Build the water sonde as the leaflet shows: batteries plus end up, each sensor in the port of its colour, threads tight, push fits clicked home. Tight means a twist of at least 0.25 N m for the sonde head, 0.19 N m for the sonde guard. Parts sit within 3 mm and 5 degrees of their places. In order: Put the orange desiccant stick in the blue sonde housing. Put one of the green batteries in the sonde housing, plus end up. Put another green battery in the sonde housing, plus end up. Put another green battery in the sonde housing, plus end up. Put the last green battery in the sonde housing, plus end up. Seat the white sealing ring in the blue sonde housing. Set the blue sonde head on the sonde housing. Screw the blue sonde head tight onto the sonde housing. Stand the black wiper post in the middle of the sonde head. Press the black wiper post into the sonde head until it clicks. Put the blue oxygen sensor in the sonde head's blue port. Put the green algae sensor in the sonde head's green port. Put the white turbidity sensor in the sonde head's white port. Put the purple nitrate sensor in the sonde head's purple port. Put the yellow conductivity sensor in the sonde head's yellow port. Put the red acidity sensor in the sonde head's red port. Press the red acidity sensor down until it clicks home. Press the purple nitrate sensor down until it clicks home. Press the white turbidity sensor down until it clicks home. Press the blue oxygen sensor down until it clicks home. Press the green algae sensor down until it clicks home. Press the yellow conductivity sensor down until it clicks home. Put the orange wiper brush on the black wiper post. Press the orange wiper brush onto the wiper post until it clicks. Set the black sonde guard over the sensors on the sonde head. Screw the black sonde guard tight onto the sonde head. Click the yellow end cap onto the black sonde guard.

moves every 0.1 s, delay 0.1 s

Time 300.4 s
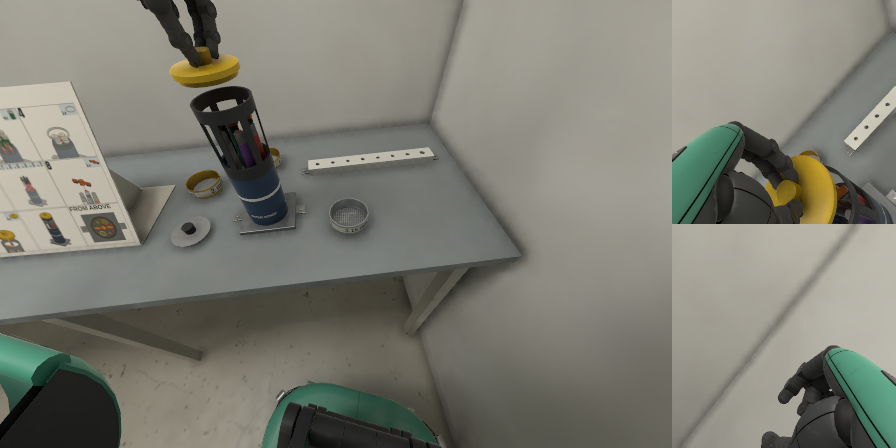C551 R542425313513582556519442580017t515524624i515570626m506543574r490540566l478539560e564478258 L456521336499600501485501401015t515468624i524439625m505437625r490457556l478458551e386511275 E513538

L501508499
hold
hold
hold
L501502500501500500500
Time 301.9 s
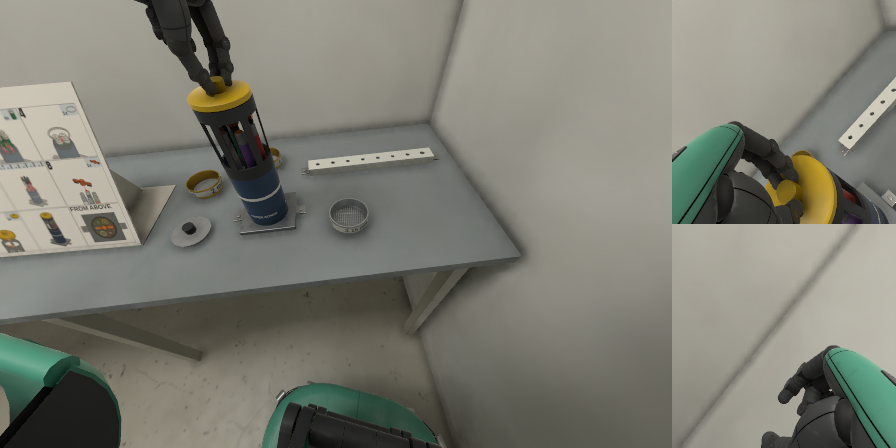C551 R542425313513582556518442580017t515524624i515570626m506543574r490540566l478539560e564478258 L457527335500600504484504401015t515468624i524439625m505438625r490457556l478458551e384515273 E513538

hold
hold
Lt501483495m501509496
hold
L500503500
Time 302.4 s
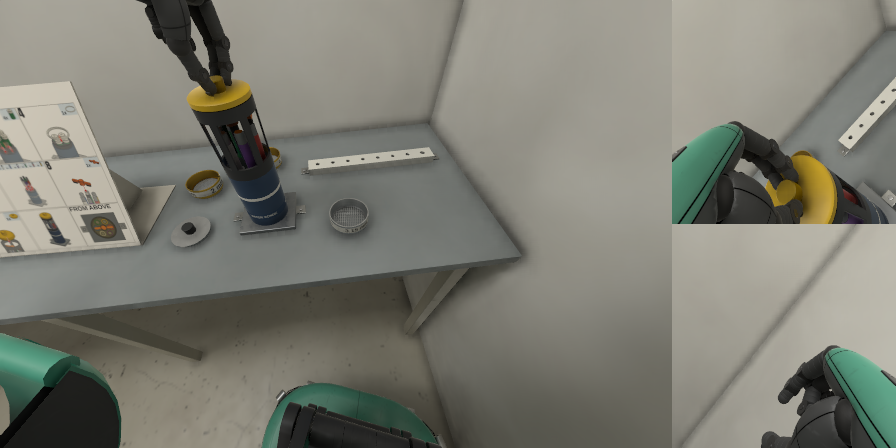C551 R542425313513582556518442580017t515524624i515570626m506543574r490540566l478539560e564478258 L457527335500600504484504401015t515469624i524439625m506438625r490457556l478458551e384515273 E513538

L500507500
L500510500
L500513501
L500516501
L500519501t502482494m499508497
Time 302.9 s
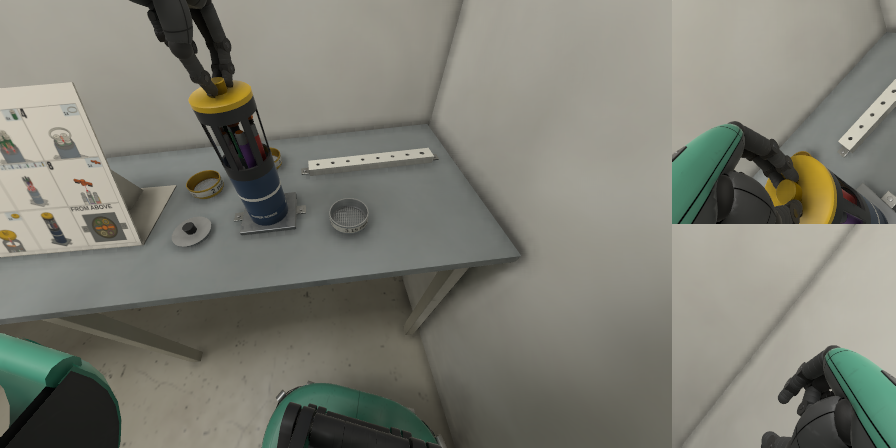C551 R542425313513582556518442579017t515524624i515570626m506543574r490540566l478539560e564478259 L457528336500600505484505401015t515468624i524439625m507437625r490457556l478458551e383516273 E513538

hold
L500519502
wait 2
L500508503t501492498i499505498m500505498
L500500503t500500501i500501500m500501500
L500498502500499501500t500501500i500499500m500499500
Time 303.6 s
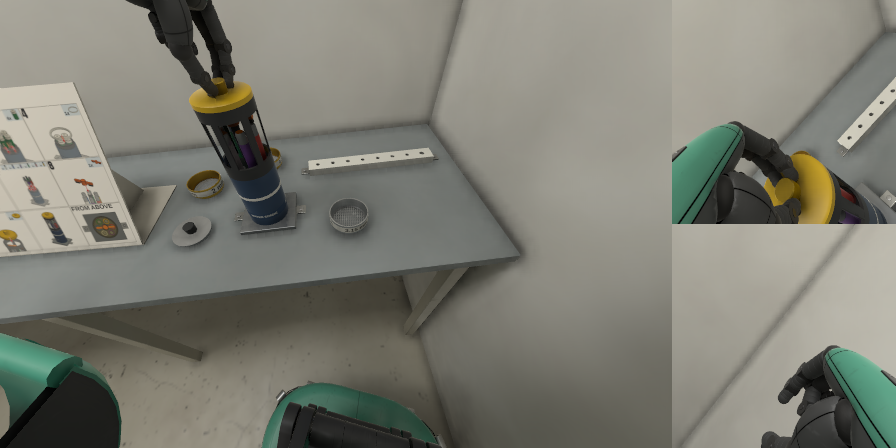C551 R542425313513582556519442579017t515524624i515570626m506543574r490540566l478539560e564478259 L457528336500600504484504401016t514467623i524438625m506436625r490457556l478458551e384516274 E513538

L500496501500499500500t500501499i500498500m500498500
L500484500498500500500t500500499i500497500m500497500
L503472500496503499500t500500499i500496500m500496500
L516470497497514500500t500501500i500496500m500498500r500500501l500500501
L530475494499525500500t500503501i500496500m500498500r500500503l500501504e513485510
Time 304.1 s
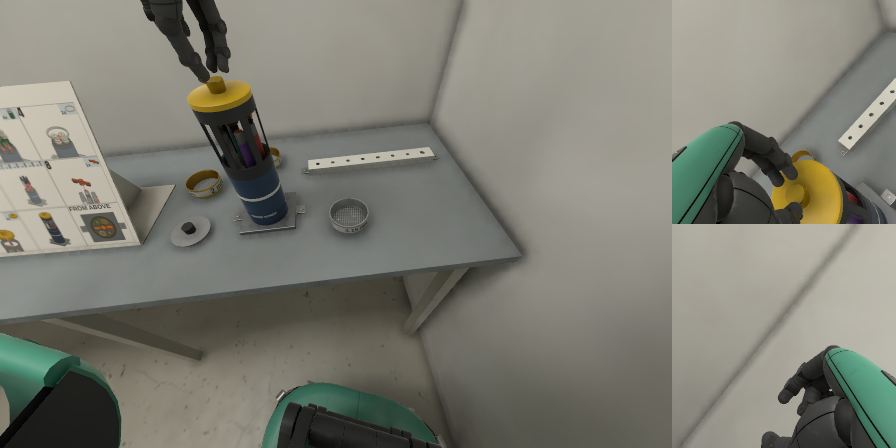C551 R542425313513582556518442579017t515524624i515570626m506543574r490540566l478539560e564477258 L458522335500600501483501401022t514470623i524435625m506433625r490457556l478458551e386513275 E513538

L537478493500531500500t500510501i500492500m500493500r500501504l500501503
L536479492500531499500t501515501i500487500m500488500r500502507l501502505
L530483493500527499500t501517500i500484500m500485500l500500503
L522487495500520499500r500500503l500500503
L512493498500511500500t500507500r500500502l500500502
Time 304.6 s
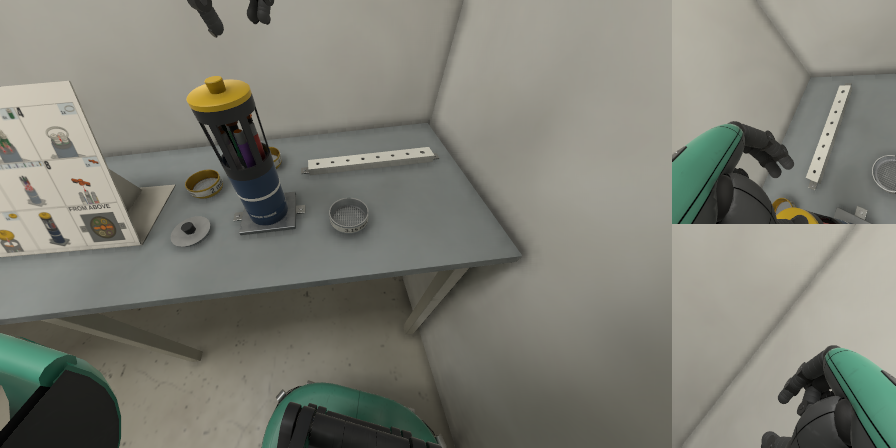C551 R542425313513582556518442580017t515524624i515570626m506543574r490540566l478539560e564477258 L474510332500600500440500420050t515485624i524420626m506420625r490460563l478460556e393507281 E513538

Lr500500502l501501503
L500500499l501500501
L500500499500500499500l501500501
Ll500501501
hold
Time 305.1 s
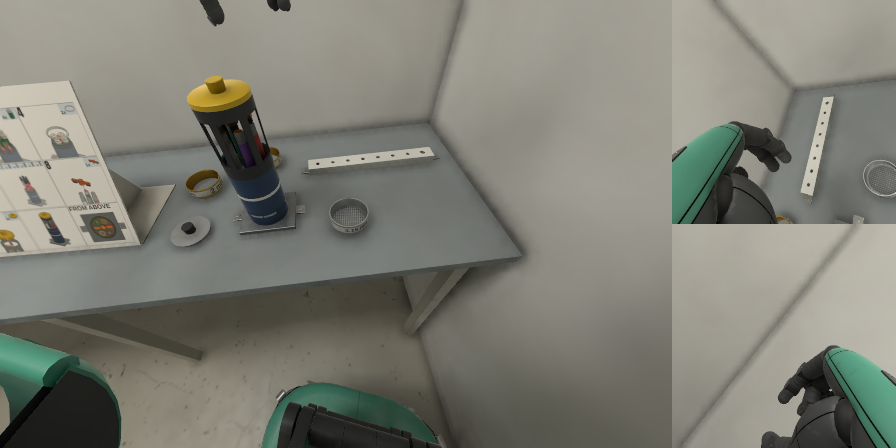C551 R542425313513582556518442580017t515524624i515570626m506543574r490540566l478539560e564477258 L477509331500600500432500427063t515492624i524414625m506415625r490459566l479460559e396506283 E513538

hold
hold
hold
L499501500
hold
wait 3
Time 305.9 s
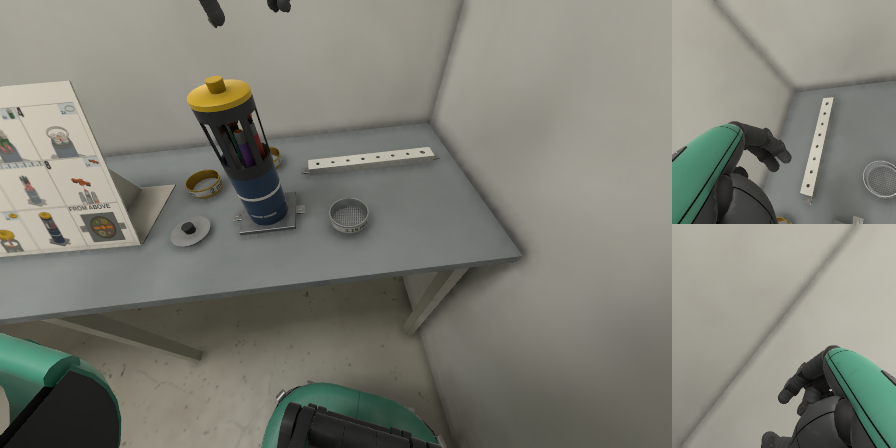C551 R542425313513582556518442580017t515524624i515570626m506543574r490540566l478539560e564477258 L477509331500600500432500427063t515492624i524414625m506415625r490459566l478461560e395506283 E513538

hold
hold
hold
hold
hold
